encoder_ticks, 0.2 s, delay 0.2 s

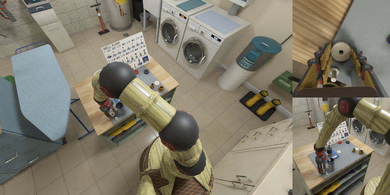R joints -43 28 35 88 0 29 -12, 448 386 833, 1 0 -100, 82 -58 0, 43. Torso joints 258. Camera 42 185 1732, 49 -10 -87, -19 -98 0
1561,2362,2447,3047,2046,2376,1914,43,258

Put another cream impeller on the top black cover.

1562,2350,2442,3053,2046,2389,1919,34,258
